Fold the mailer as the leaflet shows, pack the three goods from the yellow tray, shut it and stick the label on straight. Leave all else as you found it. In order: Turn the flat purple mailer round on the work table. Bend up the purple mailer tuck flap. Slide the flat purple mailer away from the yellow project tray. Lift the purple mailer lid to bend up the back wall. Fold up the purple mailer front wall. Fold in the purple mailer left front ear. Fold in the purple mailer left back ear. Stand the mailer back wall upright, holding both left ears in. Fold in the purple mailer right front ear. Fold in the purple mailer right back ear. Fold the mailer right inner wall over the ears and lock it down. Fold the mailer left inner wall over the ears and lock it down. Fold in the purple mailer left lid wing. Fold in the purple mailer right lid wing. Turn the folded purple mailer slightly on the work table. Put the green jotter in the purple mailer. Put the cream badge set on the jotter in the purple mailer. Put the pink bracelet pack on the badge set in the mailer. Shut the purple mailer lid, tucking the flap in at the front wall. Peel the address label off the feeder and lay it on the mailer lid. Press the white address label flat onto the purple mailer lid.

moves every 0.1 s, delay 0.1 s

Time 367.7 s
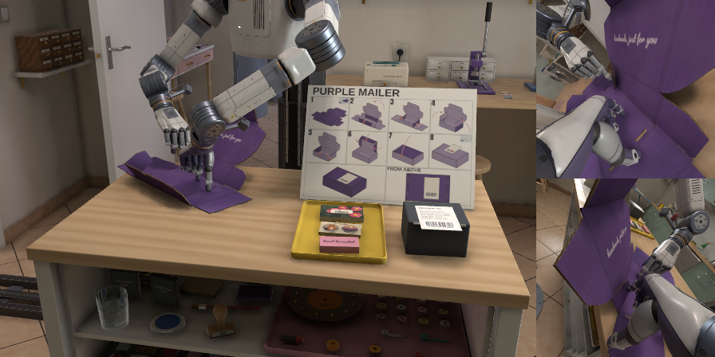C520 R432625651504600497558495419061t515495624i515600626m506544575r490540566l478539560e400582750 L453632606500600499544500410044t515492624i516410625m506457573r490459564l479461559e528542594

hold
hold
hold
Ri500504498
Ri500504497
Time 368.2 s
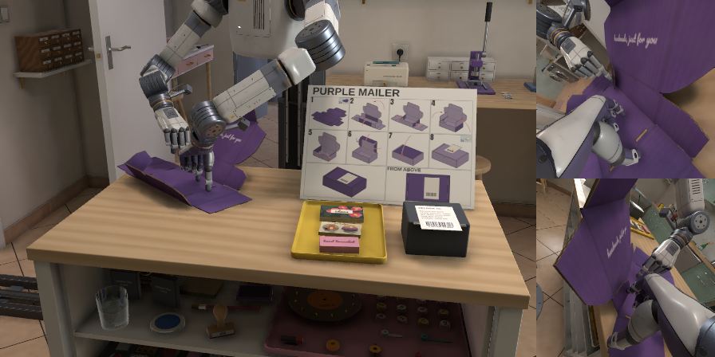C520 R432625651504600497558495419059t515495624i515595627m506544575r490540566l478539560e400582750 L453632606500600499544500410044t515492624i516410625m506457573r490459564l479461559e528542594

R498501498i500505496
R494499498500500500500i501505496
R482493500498500503500i501505498
R470489503496500506500
